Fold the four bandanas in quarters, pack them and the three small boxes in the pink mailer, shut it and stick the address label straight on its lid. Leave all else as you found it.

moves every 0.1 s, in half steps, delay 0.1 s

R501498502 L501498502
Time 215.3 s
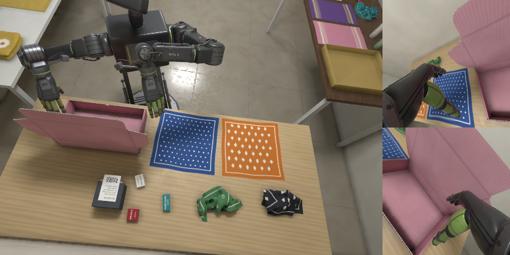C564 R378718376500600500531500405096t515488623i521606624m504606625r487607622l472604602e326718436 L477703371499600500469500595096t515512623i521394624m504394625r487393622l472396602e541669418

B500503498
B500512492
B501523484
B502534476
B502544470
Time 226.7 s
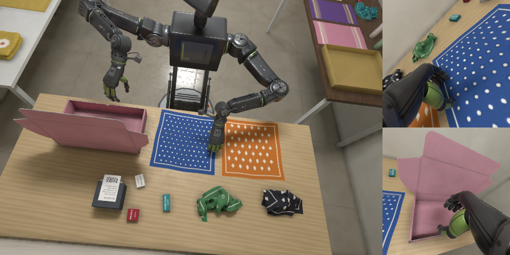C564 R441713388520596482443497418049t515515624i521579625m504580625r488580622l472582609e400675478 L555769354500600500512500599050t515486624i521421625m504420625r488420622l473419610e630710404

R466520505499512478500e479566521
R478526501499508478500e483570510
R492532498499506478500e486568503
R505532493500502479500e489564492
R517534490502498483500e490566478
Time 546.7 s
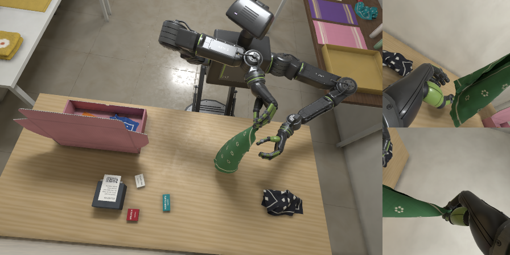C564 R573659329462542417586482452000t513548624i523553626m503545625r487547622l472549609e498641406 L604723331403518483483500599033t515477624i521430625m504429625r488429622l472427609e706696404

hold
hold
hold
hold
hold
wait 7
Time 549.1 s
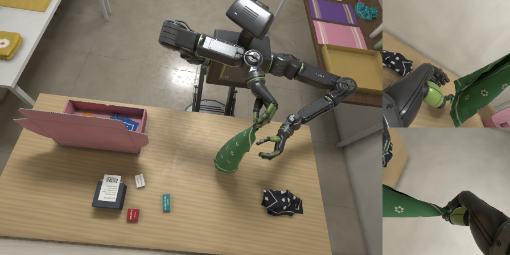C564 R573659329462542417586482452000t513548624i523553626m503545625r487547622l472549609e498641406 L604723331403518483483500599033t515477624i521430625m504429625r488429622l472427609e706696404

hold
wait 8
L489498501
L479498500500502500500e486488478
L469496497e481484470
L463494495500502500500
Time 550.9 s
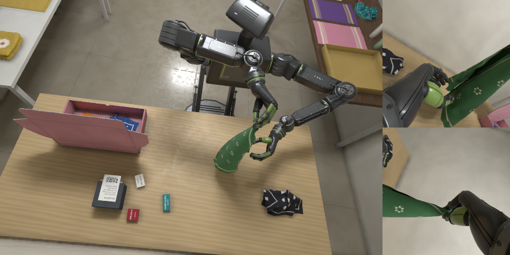C564 R573659329462542417586482452000t513548624i523553626m503545625r487547622l472549609e498641406 L593722330402518486486499599033t515477624i521430625m504429625r488429622l472427609e698692392

hold
hold
hold
hold
L487502498t500495500i500504500m500505500r500506500l500505500
L478504494
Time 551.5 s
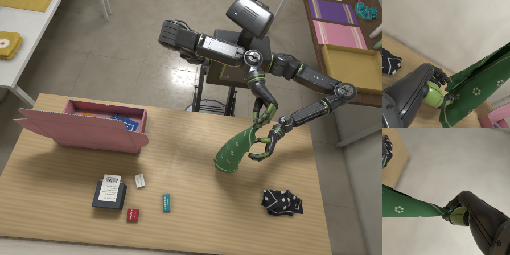C564 R573659329462542417586482452000t513548624i523553626m503545625r487547622l472549609e498641406 L591722329402518487487500599031t515476624i521431625m504430625r488431622l472428609e697691391

L476504493t500495500i500504500m500505500r500506500l500505500
L478504494t500495500i500504500m500505500r500506500l500505500
L485502497t500496500i500504500m500505500r500506500l500505500
Lt500496500i500504500m500505500r500506500l500505500
Lt500496500i500504500m500505500r500506500l500505500
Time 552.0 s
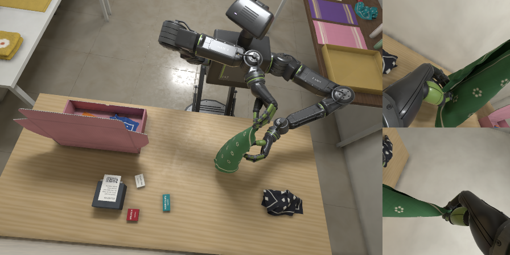C564 R573659329462542417586482452000t513548624i523553626m503545625r487547622l472549609e498641406 L587724327402518487487500599017t515469624i521437625m504438625r488440622l472436609e694691387

Lt500496500i500504500m500505500r500506500l500505500
L499498503t500495500i500504500m500505500r500506499l500505500
Lt500495500i500505500m500505500r500505499l500505500
Lt500495500i500505500m500506500l501505500
Lt500495500i500505500r500501500l501504500
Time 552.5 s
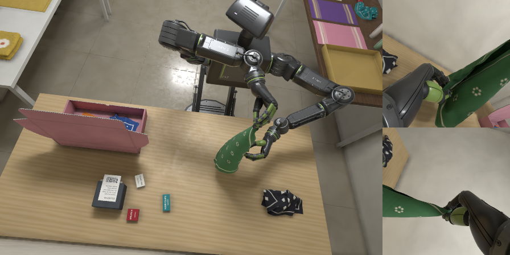C564 R573659329462542417586482452000t513548624i523553626m503545625r487547622l472549609e498641406 L587724328402518487487500599002t515462625i521444625m504447626r488449621l472445609e694691387

Lt500495500i500505500
Lt500494500i500505500m500505500r500504500l500505500
Lt500494500i500506499
Lt500493499i500507498
Lt501484494i499510496m501504497
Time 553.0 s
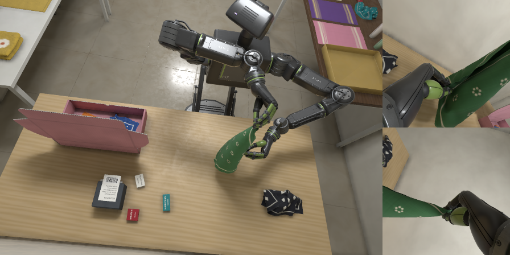C564 R573659329462542417586482452000t513548624i523553626m503545625r487547622l472549609e498641406 L587724328402518487487500599000t515460626i522447626m504451627r488453621l472451609e694691387

Lt503470488i498518493m501509495
Lt504461482i497522490m501511494
Lt505462482
Li499523490
hold
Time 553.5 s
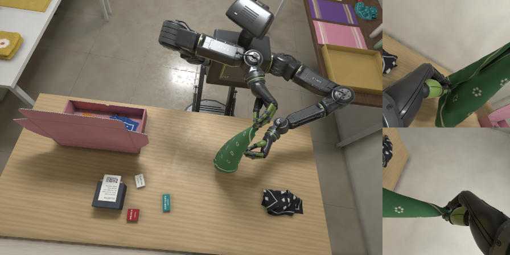C564 R573659329462542417586482452000t513548624i523553626m503545625r487547622l472549609e498641406 L587724328402518487487500599000t514456625i522449626m505451626r488453621l472451609e694691387

hold
hold
hold
hold
hold
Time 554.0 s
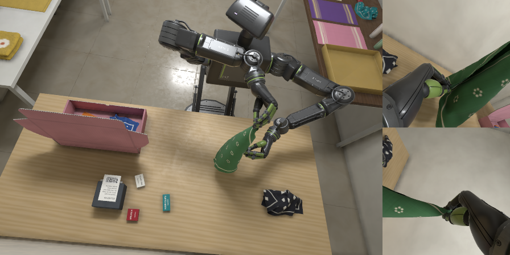C564 R573659329462542417586482452000t513548624i523553626m503545625r487547622l472549609e498641406 L587724328402518487487500599000t514456625i522449626m506451626r488453621l472451609e694691387

hold
hold
hold
hold
hold
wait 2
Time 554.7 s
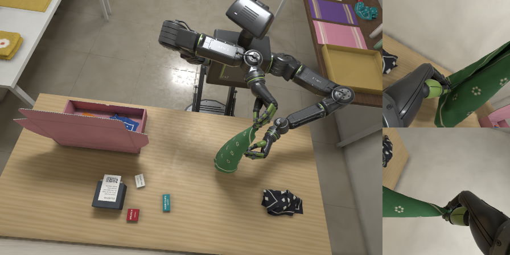C564 R573659329462542417586482452000t513548624i523553626m503545625r487547622l472549609e498641406 L587724328402518487487500599000t514456625i522449626m506451626r488453621l472451609e694691387

hold
hold
hold
hold
hold
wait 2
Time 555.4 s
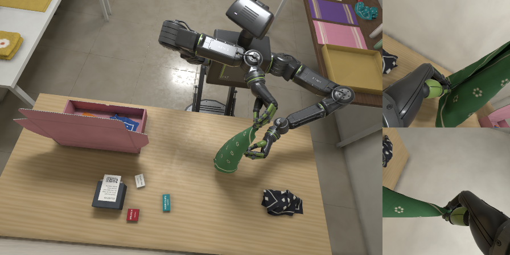C564 R573659329462542417586482452000t513548624i523553626m503545625r487547622l472549609e498641406 L587724328402518487487500599000t514456625i522449626m506451626r488453621l472451609e694691387

hold
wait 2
R491500500502500503500 L490490510498506501500
R485504497506502506500 L480480518497514499500
R478508494509504509500 L471474525495520496500
R474510494513504511500 L466470533493524495500
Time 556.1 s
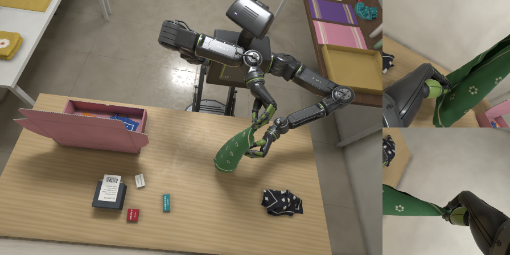C564 R571660329460543419586486451000t513548624i523553626m503545625r487547622l472549609e498641406 L584721330402518494494501600000t514456625i522449626m506451627r488453621l472451609e693691387

R471510493514502513500 L466472537493526495500
R474512494514500513500 L469474538494528494500
R475512496516500512500 L472476536493526492500
R475514496516500512500 L476480536492524490500
R476514497516498512500 L479482537491524489500
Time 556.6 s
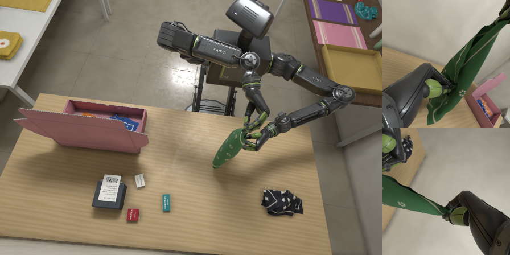C564 R564664327454549426586504449000t513548624i523553626m503545625r487547622l472549609e496642406 L576715340404525516518507598000t514456625i522449626m506451627r488453621l472451609e692689386

R477516499516496512500 L481486536493522488500
R477514499517494511500 L483488532495520487500
R475514500518494513500 L487492530494520485500
R476516502517492511500 L490494528493518483500
R479516503517492511500 L494496526492516482500
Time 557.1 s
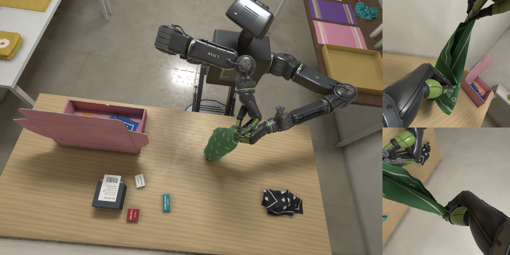C564 R558669326452555432587522456000t513548624i523553626m503545625r487547622l472549609e494645404 L572713350413538532538510592000t514455625i522449626m506450627r488453621l472451609e691684386

R479516503517490511500e495508496 L496496525492516482500e494478501
R481516503517488511500 L498500522492514482500
R481516503518488508500 L501500518491512480500
R481516503518486508500 L503500514490510478500
R481516506518486508500 L506502510490508478500
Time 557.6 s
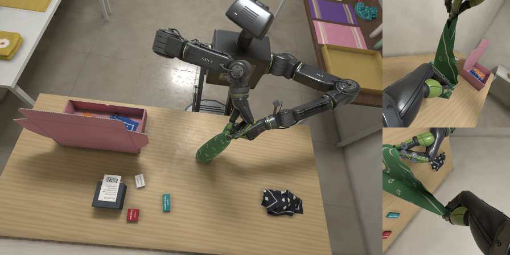C564 R553674326453561436588536470000t513548624i523553626m503545625r487547622l472549609e492648402 L572714355426555539551508585000t514455625i522449626m506451627r488453621l472451609e688675387

R482516508517484506500 L508502510490508478500
R483514507517482506500 L510500506490506478500
R485514506517482506500 L511500503490502478500
R485514506516482505500 L513500499490500478500
R484516509515480503500 L516498496490500478500
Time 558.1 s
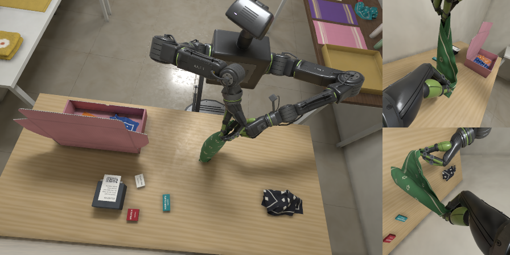C564 R549679328460569440589545492000t513548624i523552626m503545625r487547622l472549609e489653399 L576715356441572536557505582000t514455625i522449626m506451627r488453621l472451609e684665390

R486514508515478503500 L518496492489498476500
R486512508517478502500 L518496492487496477500e487468514
R487512510516478500500 L519494489487496477500e492478511
R488512511513476499500 L522492486488494479500e492482511
R487512510512474498500 L523488483487492480500e493480513
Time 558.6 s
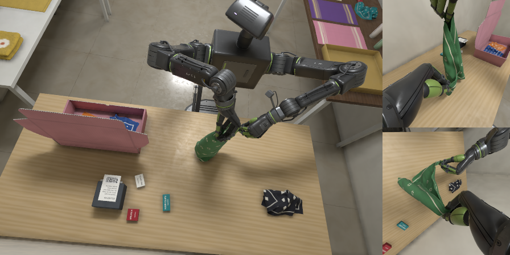C564 R545683330471577443587546518000t513548624i523552626m503545625r487547622l472549609e486658396 L581715353457586526555502584000t514455625i522449626m506451627r488453621l472451609e682657394

R487510510512474498500 L523486483486490478500e495482512
R490510510511474496500 L523482480485488481500e497486511
R490510510512474493500 L527480478485486481500e497488511
R490508510512474493500 L527476478483486482500e499490510
R490508510510472492500 L527474478484484484500e499492507
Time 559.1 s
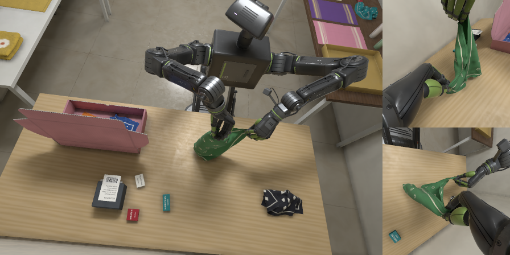C564 R543686332489584447581538544000t513548624i523552626m503545625r487547622l472549609e484664394 L589711346472595510546504589000t514455625i522449626m506450627r488453621l472451609e681653397

R490506510507472492500 L530472479485482485500e501494506
R488506511509472491500 L531468478483482486500e499494507
R488506511508472489500 L530466479483480486500e497488511
R490504510505472488500 L530462479483478486500e496490509
R490504510504472486500 L530458481482478487500e498494508
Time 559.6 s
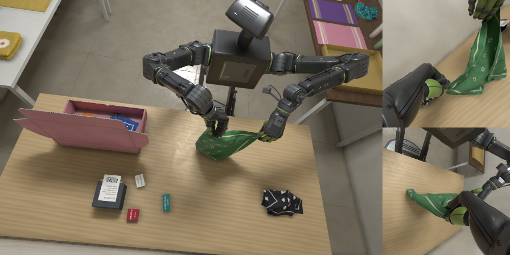C564 R541688334509587452571528565000t513548624i523552626m503545625r487547622l472549609e481668393 L597704340483598493532512594000t514455625i522448626m506450627r488453621l472451609e682652399

R488504511505472484500 L533456482481478490500e499490510
R488502511503472485500 L534454483482478492500e501494506
R488500511502474483500 L531454485483478494500e501496506
R491500509501480486500 L526464490486482496500
R495498507500486491500 L518472495489486497500
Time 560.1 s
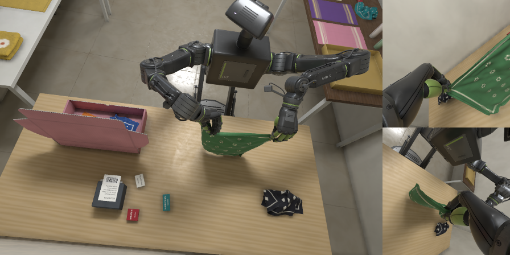C564 R538689337536585461553516583000t513548624i523552626m503545625r487547622l472549609e479675391 L607692333496596473512527596000t514455625i522448626m506450627r488453621l472451609e682650402

R496500505501492497500 L511484499
L507496501
hold
hold
hold
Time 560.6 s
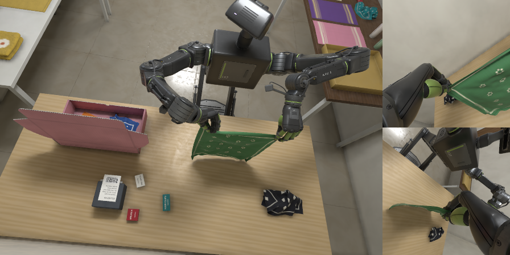C564 R538690338541584463548514586000t513548624i523552626m503546625r487547622l472549609e479676391 L608689332497595470508530595000t515454625i522448626m506450627r488453621l472451609e681649403

hold
hold
L504500503
hold
hold
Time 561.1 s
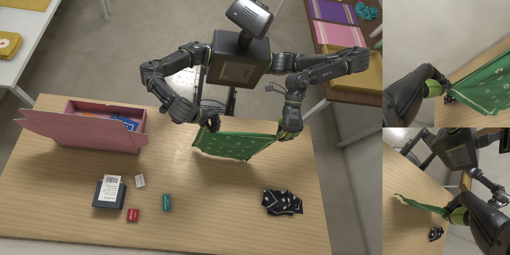C564 R538690338541584463548514586000t513548624i523552626m503546625r487547622l472549609e479676391 L608689332498595470507530595000t515454625i523448626m506450627r488453621l472451609e681649403

hold
hold
hold
hold
hold
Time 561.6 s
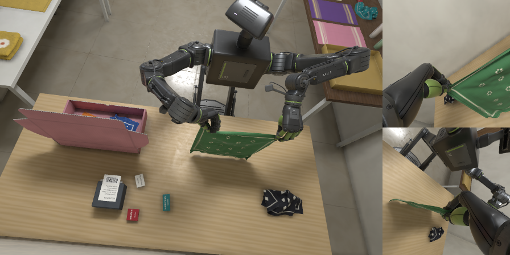C564 R538690338541584463548514586000t513548624i523552626m503546625r487547622l472549609e479676391 L608689332498595470508530595000t515454625i522448626m506450627r488453621l472451609e681649403

hold
hold
R497498506 L504500507
R499498528 L505500525499500498500e511508503
R502496549e468498529 L504500548497500499500e521514504
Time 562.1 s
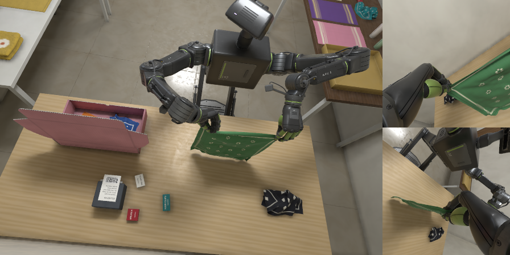C564 R539690339541584464548514586000t513548624i523552626m503546625r487547622l472549609e477676392 L608689333498595470507530595000t514454625i523448626m506450627r488453621l472451609e682649403

R504496569e460500538 L506502568
R504498578500502500500e457504542 L505502575
R505502571 L503504567499500498500e516506516
R503502555 L502506554497500499500e515514503
R503504535 L503508535e511510499
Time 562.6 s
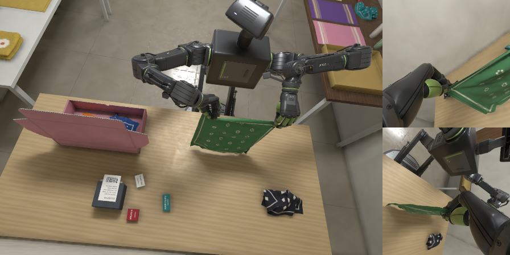C564 R540690357540584463549515586000t513548624i523552626m503546625r487547622l472549609e468677401 L609690350498594467507533594000t514454625i523448626m506450627r488453621l472451609e687651407

R503510521 L503512521500500500500
R500526504 L501528506
R499542489 L501542493
R497546479 L499546478
R497542470 L499542469
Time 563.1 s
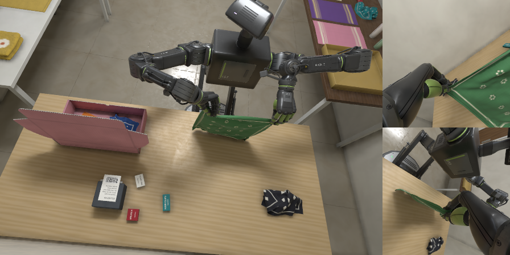C564 R540697358540584463549514586000t513548624i523552626m503546625r487547622l472549609e466681402 L609697352498594466507534594000t514454625i522448626m506450627r488453621l472451609e687654404

R496536459 L498536460
R497530454 L498530455e491512475
R497530454e518504479 L499530453e491512475
R496532456 L498532455e492516473
R496534459 L498534460e491516471
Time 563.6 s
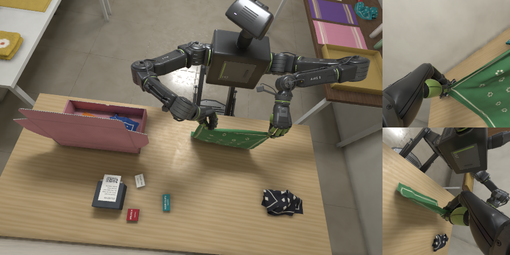C564 R539707346541584464549514586000t513548624i523552626m503546625r487547622l472549609e469684396 L608706340498594466507534594000t514454625i522448626m506450627r488453621l472451609e685658396

R494538460499500503500 L498538460e491518471
R496540463 L499540462e492520473
R497542465 L498542464e490522474
R497542465 L498542464e492522473
R495542466 L499544466e490522474
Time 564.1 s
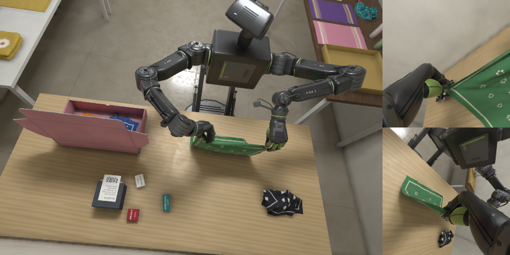C564 R539717336540584464549514586000t513548624i523552626m503546625r487547622l472549609e473688392 L607716330498594466507534594000t514454625i522448626m506450627r488453621l472451609e682662390

R496544468 L500544468e490522474
R497546470 L499544469e490526474
R497546470 L500546470e488526475
R496544472 L501546472e489526476
R498534480 L500536479e492522482
